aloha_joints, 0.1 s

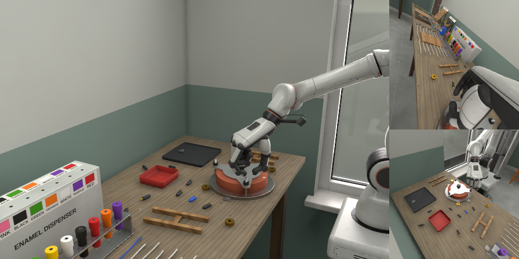R joints -8 -17 132 30 48 -79, 455 176 101, 0 8 -100, 67 74 6, 8, tips 25 45 153, 25 86 155, 9 62 104, -14 57 92, -30 55 84. Torso joints 353. Base. Camera 47 1217 648, 48 -81 -33, -86 -50 -1
[-0.134, -0.290, 2.305, 0.528, 0.840, -1.383, 0.06, 0.025, 0.045, 0.153, 0.025, 0.086, 0.155, 0.009, 0.062, 0.104, -0.014, 0.057, 0.092, -0.030, 0.055, 0.084, 0.353, 0.000, 0.000, 0.000]

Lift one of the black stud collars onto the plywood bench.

[-0.090, -0.278, 2.299, 0.534, 0.874, -1.464, 0.08, 0.024, 0.044, 0.154, 0.025, 0.089, 0.157, 0.009, 0.062, 0.106, -0.014, 0.057, 0.094, -0.030, 0.055, 0.085, 0.353, 0.000, 0.000, 0.000]
